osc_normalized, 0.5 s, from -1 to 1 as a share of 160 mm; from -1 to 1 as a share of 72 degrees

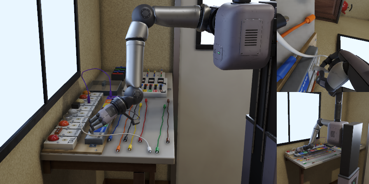R 565 -6 42, 76 -18 -63, 36 92 17, 1, tips 10 29 90, 15 46 93, 6 38 53, -8 37 47. Base. Camera 586 1248 543, -14 -95 -28, -99 15 0

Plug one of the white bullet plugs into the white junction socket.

[0.000, -0.006, -0.026, 0.020, -0.009, -0.001, 1.00, 0.000, 0.000, 0.000, 0.000, 0.000, 0.000, 0.000, 0.000, 0.000, 0.000, 0.000, 0.000, 0.000, 0.000, 0.000]
